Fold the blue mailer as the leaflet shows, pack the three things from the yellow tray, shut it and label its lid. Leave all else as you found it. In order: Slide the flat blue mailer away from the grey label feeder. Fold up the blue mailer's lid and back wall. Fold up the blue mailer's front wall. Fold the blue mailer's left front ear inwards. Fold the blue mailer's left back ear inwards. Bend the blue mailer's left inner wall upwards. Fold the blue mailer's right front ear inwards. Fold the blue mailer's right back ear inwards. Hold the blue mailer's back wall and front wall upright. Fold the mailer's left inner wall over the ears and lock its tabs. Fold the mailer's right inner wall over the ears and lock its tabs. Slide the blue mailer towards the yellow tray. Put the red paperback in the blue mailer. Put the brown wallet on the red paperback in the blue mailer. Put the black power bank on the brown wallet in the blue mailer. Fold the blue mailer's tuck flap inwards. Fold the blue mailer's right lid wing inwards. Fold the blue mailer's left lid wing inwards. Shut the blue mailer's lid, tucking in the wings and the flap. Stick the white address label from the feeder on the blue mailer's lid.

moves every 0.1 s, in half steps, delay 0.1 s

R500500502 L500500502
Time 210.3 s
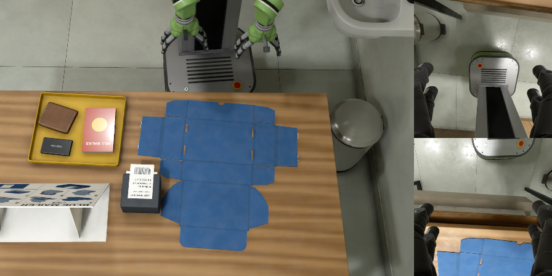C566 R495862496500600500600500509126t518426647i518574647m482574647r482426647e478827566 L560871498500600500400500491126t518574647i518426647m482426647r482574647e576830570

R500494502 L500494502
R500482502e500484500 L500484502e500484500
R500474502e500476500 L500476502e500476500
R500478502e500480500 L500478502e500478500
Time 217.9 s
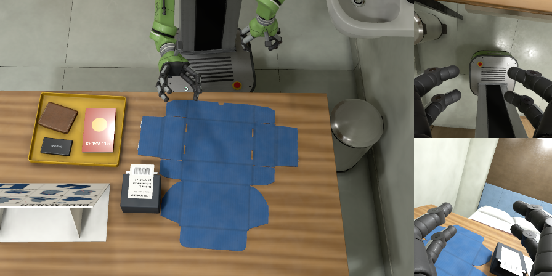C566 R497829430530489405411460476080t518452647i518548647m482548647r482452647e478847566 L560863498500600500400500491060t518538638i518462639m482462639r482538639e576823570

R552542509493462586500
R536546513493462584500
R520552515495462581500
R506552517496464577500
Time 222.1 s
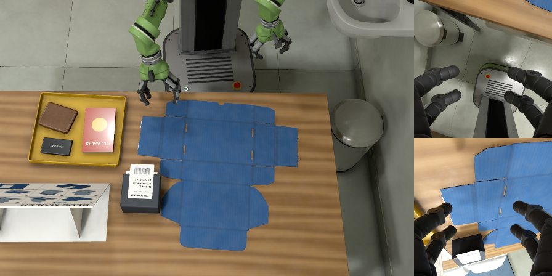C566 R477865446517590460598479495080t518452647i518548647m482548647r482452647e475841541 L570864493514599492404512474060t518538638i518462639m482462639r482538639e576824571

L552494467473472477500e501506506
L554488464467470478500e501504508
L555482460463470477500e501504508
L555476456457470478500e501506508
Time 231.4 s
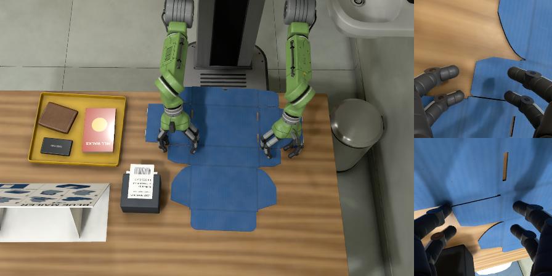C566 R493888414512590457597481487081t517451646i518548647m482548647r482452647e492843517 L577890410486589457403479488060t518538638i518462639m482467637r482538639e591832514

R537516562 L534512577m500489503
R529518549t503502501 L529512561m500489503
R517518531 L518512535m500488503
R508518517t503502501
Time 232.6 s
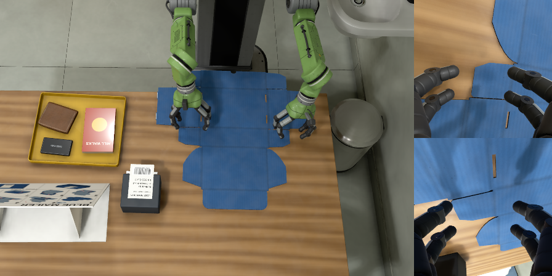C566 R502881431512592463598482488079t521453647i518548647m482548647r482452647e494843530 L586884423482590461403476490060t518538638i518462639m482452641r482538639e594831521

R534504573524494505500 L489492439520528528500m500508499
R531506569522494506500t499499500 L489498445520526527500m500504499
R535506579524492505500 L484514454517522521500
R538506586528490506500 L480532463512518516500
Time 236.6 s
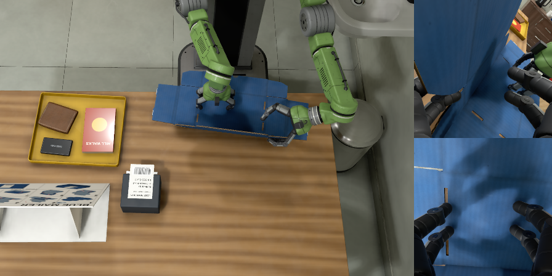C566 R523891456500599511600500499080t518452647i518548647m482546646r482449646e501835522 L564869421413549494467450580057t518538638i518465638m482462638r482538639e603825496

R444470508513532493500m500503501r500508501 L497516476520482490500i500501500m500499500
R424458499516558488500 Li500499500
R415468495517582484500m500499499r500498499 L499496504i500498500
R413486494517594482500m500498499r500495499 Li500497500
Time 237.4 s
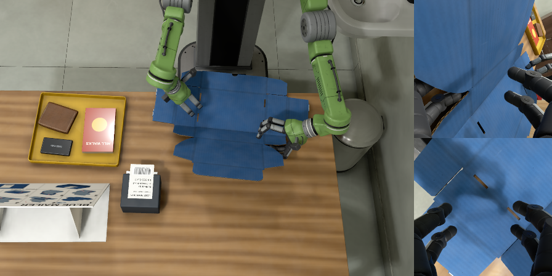C566 R495883453533593514555493417080t518452647i518548647m482548647r482453647e489827520 L562875411419559494448434555059t518538638i518464638m482462638r482538639e601821489

R431530494514580487500
R455544499509552492500
R482546502502520498500
R498532500
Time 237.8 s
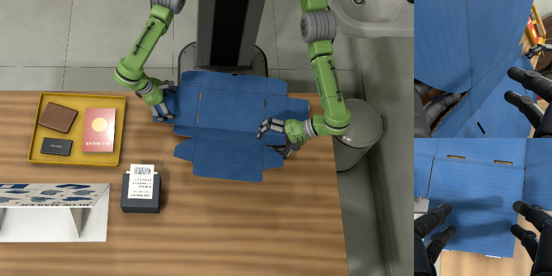C566 R482888451548588501501500400080t518452647i518548647m482548647r482452647e483828521 L562875411419559494448434555060t518538638i518462639m482462638r482538639e601821489

hold
Rm500502501
R501528506502498500500r500503502 Li500501499
Rm500503501r500504502 Li500502499
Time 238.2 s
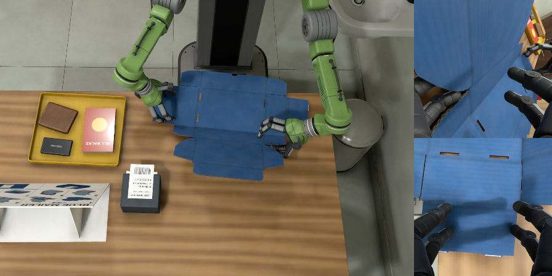C566 R481889450547588499499499400080t518452647i518548647m482546646r482449645e483828520 L563875411419558494448434555061t518538638i518461639m482462638r482538639e602821489

Rm500504501r500506502
Rm500505501r500507502
Rm500506501 L496500499
Rr500508503 L493500495
Rm500506501
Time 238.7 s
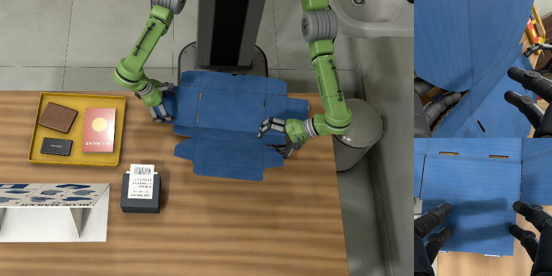C566 R481889450546589499499500400080t518452647i518548647m482546646r482449646e483828520 L563875411419558494448434555060t518538638i518462638m482462638r482538639e602821489

Rm500507501r500509503 L493500497
Rr500509502 Li500501500
Rm500507501
Rm500507501r500509502 L494498501498504500500
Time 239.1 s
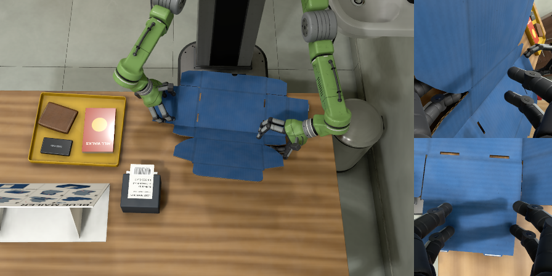C566 R481889450546589500499500400080t518452647i518548647m482546646r482450647e483828520 L562875410419558494448434555060t518538638i518462638m482462638r482538639e601821488

Rm500508501r500510502 L482478514475530509500i500501501
L474456532447558519500
L488456560425564524500e505532532
Rr500511501 L510474586417556525500i500503500e507556572
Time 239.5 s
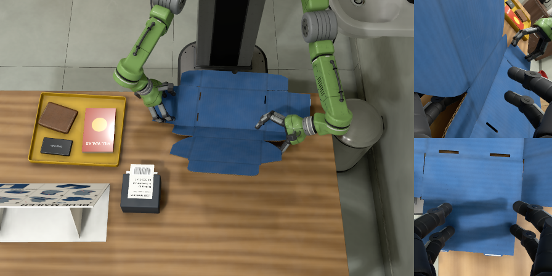C566 R481889450546589500499500400080t518452647i518548647m482547647r482450647e483828520 L559869416414550502472449582061t518538638i518461639m482462638r482538639e601821488

Rm500509500 L515492599423546530500e508556578
Rm500509500 L509502594430540537500i500504499
Rm500509500r500511501 L507518584442532537500
Rr500511501 L508532576451524531500i500504499
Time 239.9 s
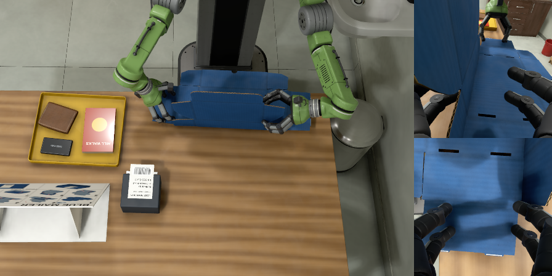C566 R481889450546589500499500400080t518452647i518548647m482548646r482451646e483828520 L563866436406532507507501600061t518538638i518461639m482460638r482538639e603832503

L507538562461516520500i500504499m500503500
L502542549471510510500i500502500m500506500
L498550531484506503500i500499500
Rm500507501 L497556515m500507500
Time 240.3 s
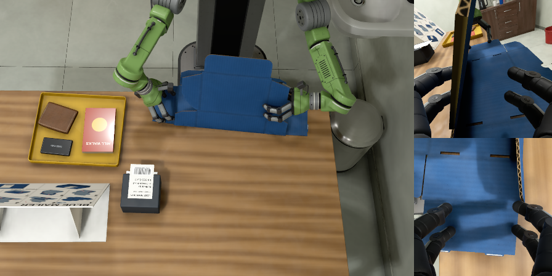C566 R481889450546589500499500400079t518452647i518547647m482549646r482451646e483828520 L565873447403523509515527595057t518538638i518465638m482459638r482538639e603838512

Rm500506501 L497556505i500498500
Ri500501499 L498550502m500506499
Ri500502499m500505501 L498532500m500506499
L496518501m500509499
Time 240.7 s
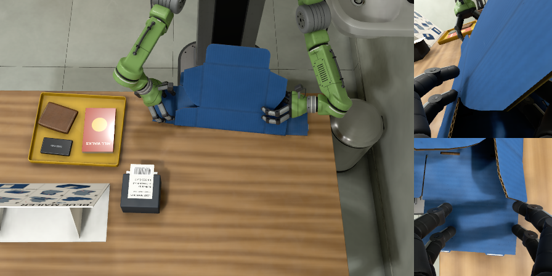C566 R481889451546589499499500400079t518452647i518547647m482550647r482452646e483828520 L565883449403522509516531594059t518538638i518463638m482457639r482538639e604840511

Rr500510502 L495494495510500498500m500512499
L495472487514498499500m500513499
Rm500504501 L496454478514498499500m500513499
L495448475513498501500m500509499
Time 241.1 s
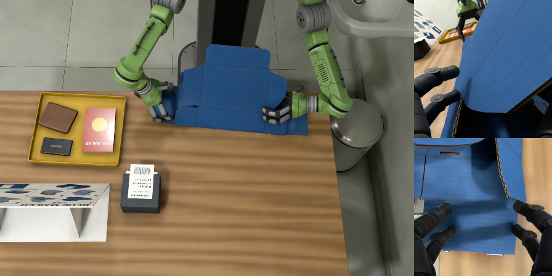C566 R481889450546589499499500400080t518452647i518548646m482549647r482451646e483828520 L565879448403522509515527595059t518538638i518463638m482463638r482538639e604839511

Rm500505500 L492456461518496500500m500506499
Ri500500501r500512502 L491468447524496499500m500503499
L492480442530494496500m500501499
L494488442530492496500m500499500
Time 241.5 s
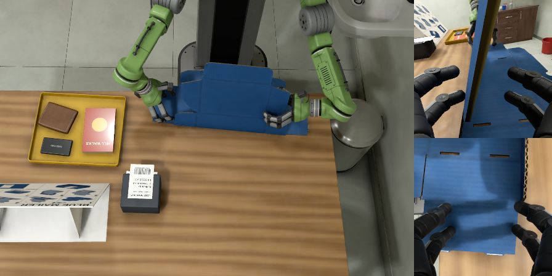C566 R481889450546589500499500400081t518452647i518549646m482549647r482451647e483828520 L564871440403520510513512598060t518538638i518463638m482469637r482538639e605835504

Ri500499500 L494496450520494498500m500498500
Rr500512501 L493502458508498498500m500497500
Rm500504500 L493510467m500497500
L493512469m500496500
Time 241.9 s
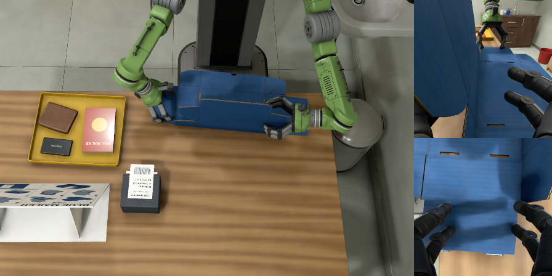C566 R481889450546589500499500400080t518452647i518549647m482549646r482451647e483828520 L563870430403520510511500599060t518538638i518462638m482466637r482538639e606829493

Rr500512501 L494508479m500497501
Rm500503501
hold
Rr500513501
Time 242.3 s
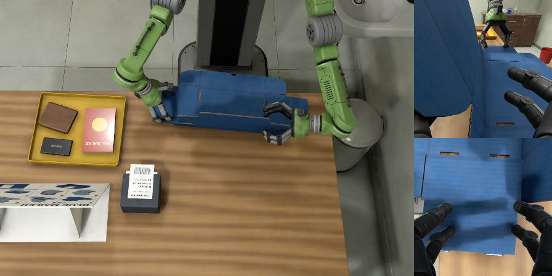C566 R481889450546589500499500400080t518452647i518548647m482549646r482451646e483828520 L563871427403521510510500599060t518538638i518462638m482463638r482538639e607826488

L498502498
Rm500503501
Rt500504500i500495500m500495500r500509500 L514506497497500495500t500505506i500495507m500495506r500505506
Rt500509493i500489492m500489492r500512492 L547512498491498486500t500510508i500490509m500490508r500510508
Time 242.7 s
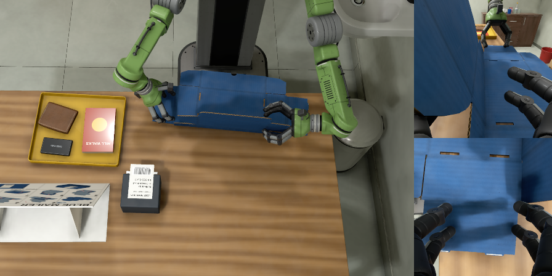C566 R481889450546589500499500400080t518452647i518548647m482549646r482451646e483828520 L563871427403521510510501599061t518538639i518462638m482462639r482538639e607826488

Rt500511490i500488489m500487490r500513490 L574516501486498474500m500491507
Rt500509489i500488485m500483486r500517488 L582516503487502466500m500495503
Rt500509490i500497494m500490494r500510494 L582510503486504460500
R502510508i500497495m500492495r500508495 L582508503485504458500
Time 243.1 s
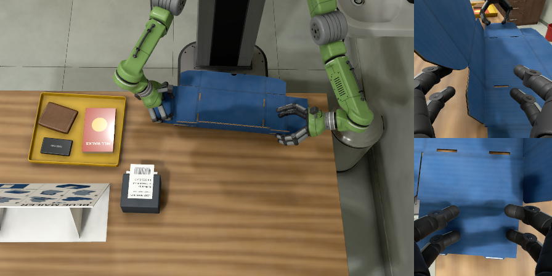C566 R481892450546589500499501400051t518465636i518532633m482535633r482463634e483829520 L579875427409541507511508599081t518548646i518452647m482452647r482548647e611826491

Rt500504500i500499500m500497500r500505500 L574508521474510454500
Rt500502506i500490496m500489497r500512497 L550506555453524453500e474550579
R499492504t500508502i500482491m500481492r500519492 L518504576438540450500
R491462504t500514495i500477488m500476488r500525488 L477502568440556447500
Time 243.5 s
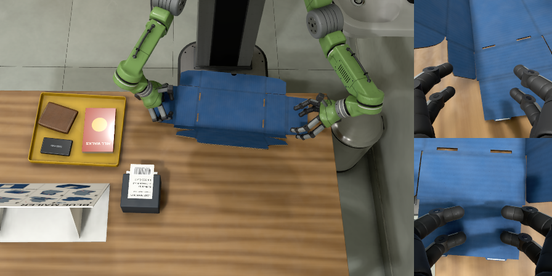C566 R481892451547588500499501400040t518471636i518527630m482527630r482473631e483829521 L594878433428570501528528592080t518548646i518452647m482452647r482548647e611831502

R495442505499502504500t500497495i500507502m500507502r500493501 L442502547445566444500
R539464508501510516500t500492497r500485506 L413506524453572442500
R586494513506516529500 L396510511457574442500
R613504511508510539500 L387516505460574443500
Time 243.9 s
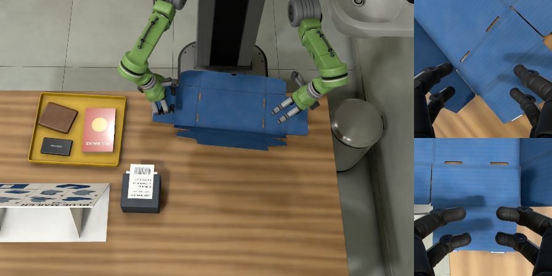C566 R483884452542591498496500400034t518473631i518523629m482523629r482477629e485827524 L584879441458591495573537558080t518548646i518452647m482452647r482548647e598841518

R615506521504502540500 L380524501458572445500
R597510553498500529500e526514564 L372534492459564451500e470516514
R573512587490500519500 L386542491468552462500
R557512607484500511500 L434548495481528479500
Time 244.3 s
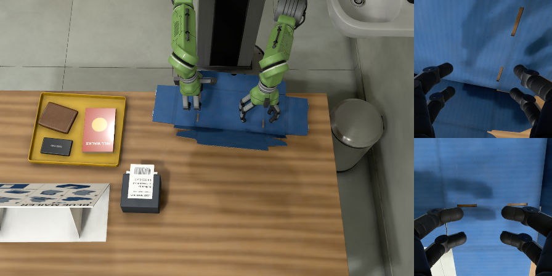C566 R507886460514599498490500400043t518470631i518530630m482530631r482470631e494828535 L556886440494597478600506499080t518548646i518452647m482452647r482548647e586846523

R549512610479500508500 L480546500491508496500
R547512607471500506500 L500530502
R545510597464500503500e463492579 Li500498501e503514504
R527506560475498499500e434526575 Li500498501e503512504
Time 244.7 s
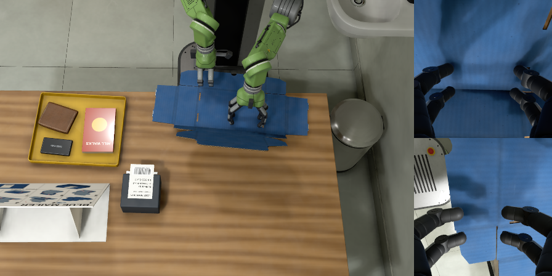C566 R517888482507598479491480402043t518470631i518530630m482530631r482470631e488828564 L550890439496596471599501490079t518548646i518453646m482452647r482548647e583847525

R508504521 Li500498501
Lt500501501
R502502498502500500500 Li500497502
hold
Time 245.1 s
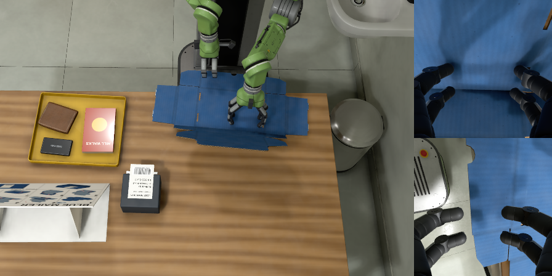C566 R519888487508595471491472404043t518470631i518530630m482530631r482470631e480831573 L550890439497596471600501490079t518548646i518454646m482452647r482548647e583848525

R502506498500500500500 Lt501500501i500496502
R499534496488500502500e482516512 Le504502507
R499560496476500503500 Lt501501501
R501546496480500502500e469520517 Li500495502e504502507
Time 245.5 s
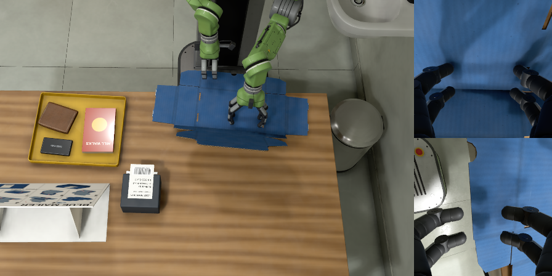C566 R519893487507594466491467406043t518470631i518530630m482530631r482470631e478833574 L550890439496596471599501490079t518547647i518453646m482452647r482548647e583848525

R501520496e489514506 L507528503502498498500e504500507
R499504474
R496500452 Lt500501500i500494501
R497488458502500500500
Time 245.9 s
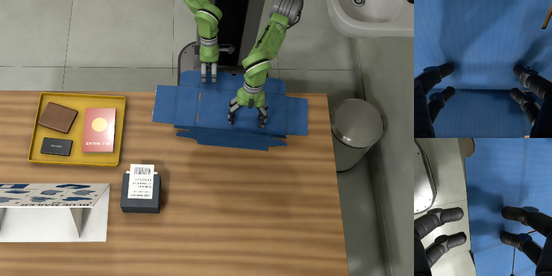C566 R519897484506591460491461409043t518470631i518530630m482530630r482470631e476836575 L550890439496596471599501489078t519547647i518453647m482452647r482548647e583847525

R499472478504500499500 Lt500502500i500494501
R499464486508500498500 L505528503
R498460482510500498500 Lt500503500i500494501
R499454467512500500500t500502499i500498500m500497499r500503499 Lt500503500
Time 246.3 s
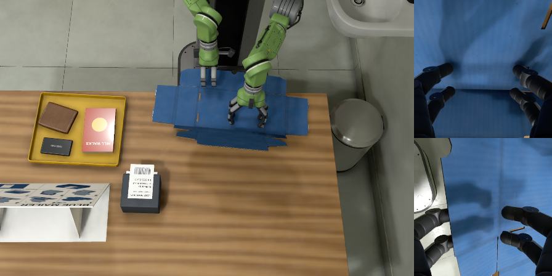C566 R519893479507593463491463407046t518468632i518530630m482530631r482470631e481837572 L550890439496596472599501490079t519547647i518453647m482452647r482548647e583847525

R498448453512500500500t500505498i500494498m500494498r500507497
R498452441t500508498i500491497m500491497r500511496 Lt500503500
R496464431504502499500i500492497m500492497r500512496 Li500493500
R496480429t500506498i500494499m500494499r500511497 Lt500504500
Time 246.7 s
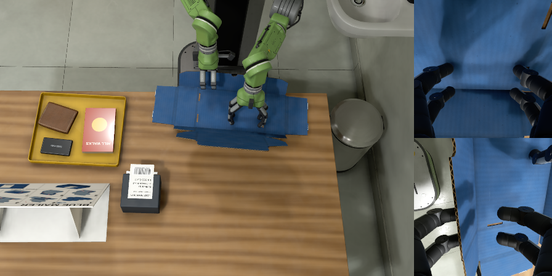C566 R518883470508595469491470405036t518471631i518523628m482523628r482472630e488837562 L550890439496596471600501490079t519547647i518453647m482452647r482548647e583847525

R496492429t500503499i500498501m500498501r500507499
R497504435t501500500i500502502m500502502r500505500 Li500493501
R495516448t500498501i500508503m500508503r500499501 Li500493501
R500506492t500495501i500510502m500510502r500496501
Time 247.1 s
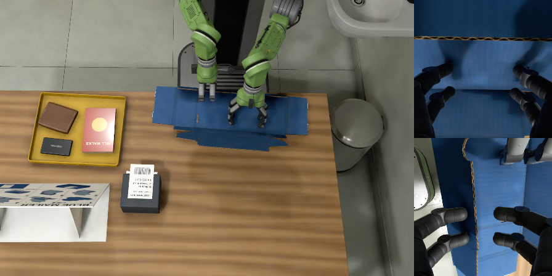C566 R517882458508595470491471405029t518475630i518520629m482520629r482473630e493838549 L550890439497596471600501491079t519547647i518452646m482452647r482548647e583847525

R506488538500498498500r500496500 Lt500505500
R513494551513496485500t500498500 Li500493501
R516512539529496472500r500498500
R520522527535496464500 Li500492501
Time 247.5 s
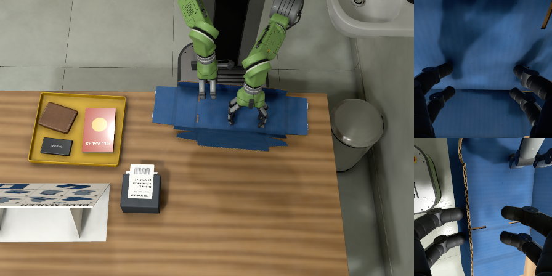C566 R518882464515596476490478403044t518470631i518530630m482530631r482469630e492837552 L550890439496596471600501490080t519548646i518452646m482452647r482548647e583847525

R521522522535494462500
R515514513523496475500r500501500
R507504505510498490500
R502500500
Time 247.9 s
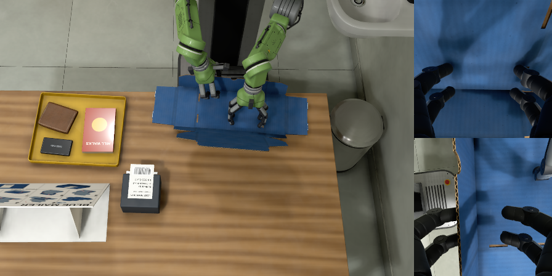C566 R522885468534594496491499400044t518470631i518530630m482530631r482469630e494835547 L550890439496596472600501490080t519548646i518452646m482452647r482548647e583847525

Rr500501500 Lt499505501
hold
Li500491501
Rt501501500
R501502496 Lt500504500
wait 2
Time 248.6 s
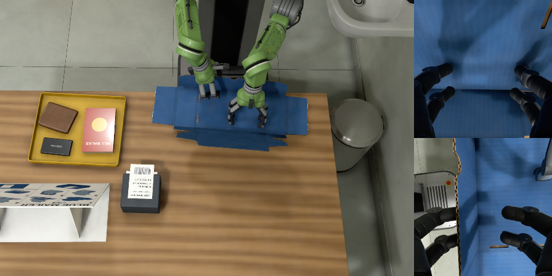C566 R523885468535593497491500400044t519470631i518530630m482530631r482470630e494835546 L550890439497596471600501490081t518549647i518452647m482452647r482548647e583847525

Lt501503500
Rt500501499
Rt499501500i500496500m500496500r500504500 Lt501502499
R500500500i500495500m500495500r500505500
R500502502i500495500m500495500r500505500
R498502502i500495500m500495500r500500501
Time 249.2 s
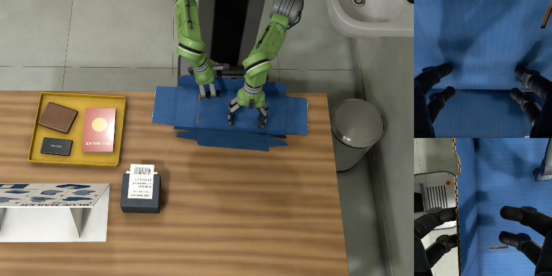C566 R523885468535593497491500400041t518470631i518527630m482527630r482472631e494835546 L550890439496596471599501490082t518549646i518452646m482452647r482548647e583847525

R499502504i500495500m500495500r500499500
Ri500495500m500495500
R499502504i500495500m500495500 Lt501501501
R499502504i500495500m500495500
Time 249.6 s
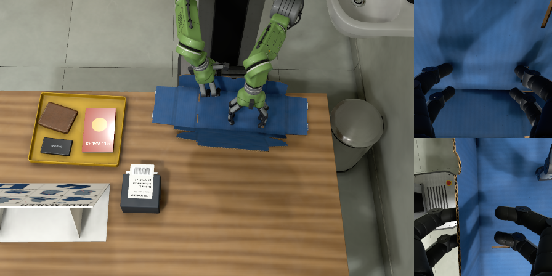C566 R523886469535593496491500400035t518470631i518521630m482521630r482473631e494835547 L550890439496596471599501490082t518549646i518452646m482452647r482548647e583847525

R499502504i500495500m500495500
Ri500495500m500495500
R501500504t500497501i500495500m500495500 Lt500501500
R501500504i500495500m500495500
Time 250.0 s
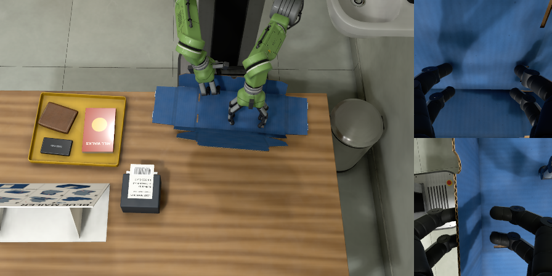C566 R522886470535593497491500400029t518470631i518516630m482516630r482473631e494835548 L550890439496596471599501490082t519549647i518452647m482452647r482548647e583847525

R499502504t500497501i500495500m500495500
R499508504i500495500m500495500 Lt501500500
R501512504i500495500m500495500
R501512504i500495500m500495500
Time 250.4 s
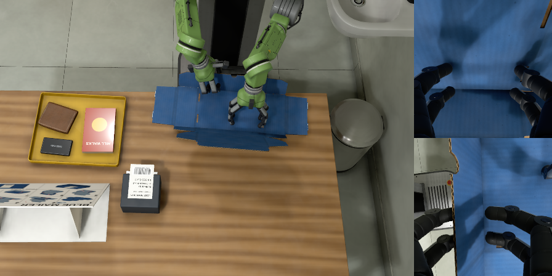C566 R522886471535593496491500400026t518467632i518509630m482509631r482473631e494835549 L550890439496596471599501490082t518549646i518452647m482452647r482548647e583847525

R500510502t500502500i500498499m500498499r500503499
R498506502t500509497i500491493m500491493r500513495 Lt500500501
Rt500503498i500498500m500498500r500504500
Rt500501499i500500502m500500502r500503501
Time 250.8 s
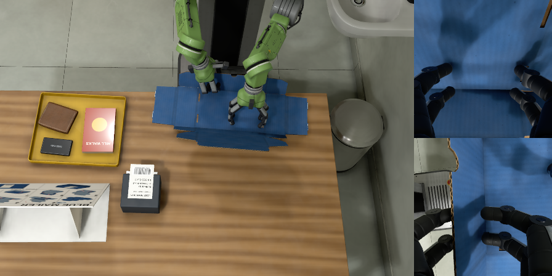C566 R522888472535593497491500400017t518470632i518504628m482504629r482477629e494836550 L550890439496596471599501489082t519549646i518451647m482452647r482548647e583847525

Rr500497502
Lt500499500
Rt500499500
hold
Rt500499502i500495497m500495497r500505498 Li500493500
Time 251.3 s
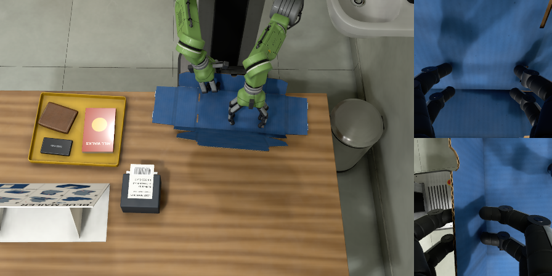C566 R522888472535593497491500400016t518471631i518504630m482504630r482477630e494836550 L550890439496596471599501490082t518548647i518451647m482452647r482548647e583847525

R500502498t500506501i500488492m500488492r500514494
Rt500498500i500501501m500501501r500502501
Rt500499499r500498502
Li500494501
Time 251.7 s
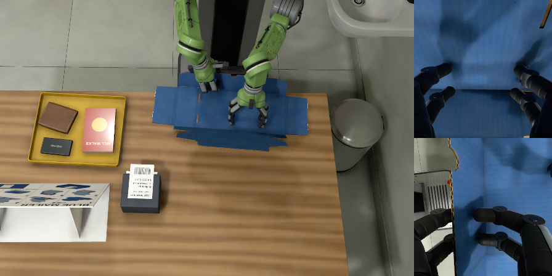C566 R522888472535593496491500400008t518473632i518497626m482501628r482481629e494836550 L550890439497596471599501490082t518548647i518451646m482452647r482548647e583847525

hold
Rr500499500
Lt501499500
Rt500499502i500497498m500497498r500504498
Rt500504501i500489492m500489492r500513494
Rt500495502i500501500m500501500r500500501 Li500495502
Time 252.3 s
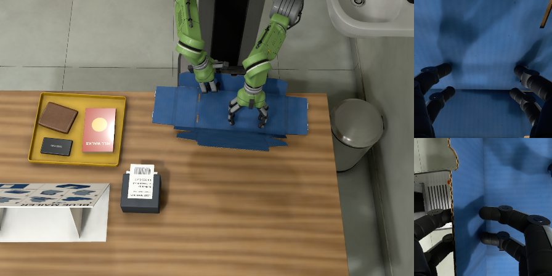C566 R522888472535593497491500400017t518471631i518503631m482503631r482479631e494836550 L550890439497596471599501490082t518548646i518451646m482452647r482548647e583847525

Rt500499498r500498501
R500500500t500499498
Ri500503502
hold
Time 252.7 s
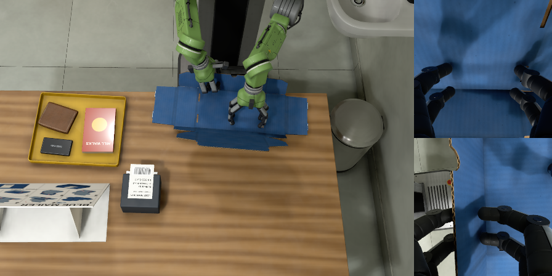C566 R522888472535593497491500400017t518469631i518502629m482503630r482480630e494836550 L550890439496596471599501489082t519549646i518451647m482452647r482548647e583847525

hold
Lt500498501i500495501
Rt500502502i500493496m500493496r500508497
Rt500508500i500485490m500485490r500516492
Rt500513496i500480484m500481485r500522487
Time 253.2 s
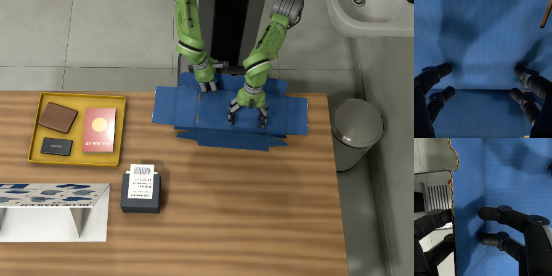C566 R522888472535593497491500400013t518471631i518500629m482502629r482482630e494836550 L550890439496596471599501490081t518549647i518451647m482452647r482548647e583847525

Rt500511496i500487489r500520488
Rt500507497i500491493
hold
Li500496501
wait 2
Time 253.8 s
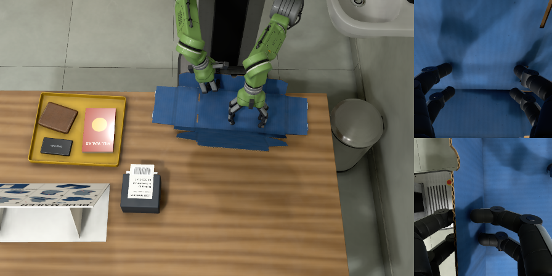C566 R522888472536593496491499400001t518477631i518494624m482501629r482483629e494836550 L550890439496596472599501490081t519548647i518451647m482452647r482548647e583847525

hold
hold
Lt501498500
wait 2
R500500500 L506520507502496500500i500497501
R501500496 L512482510505488503500
R502498489 L525440511510476510500t500498500
R503498487500496500500t500505498i500491494m500484487r500520488 L553422507517454525500t499500500i500501500
R505500483 L582442510529432539500t499501500i500503499
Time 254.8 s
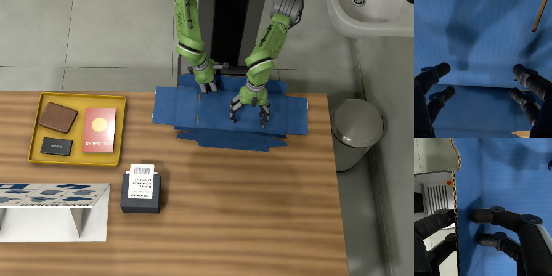C566 R522888470536593497491500400000t518478630i518494624m482499628r482483629e494836549 L552884440495597475600504497082t519547647i518448647m482452647r482548647e584846524

R506500480500496500500 L596456509532422544500
R508498478500496502500 L596462511534420546500t500501500
R508500482500494502500 L588472520538422543500i500501500
R507500484 L576482533543422540500
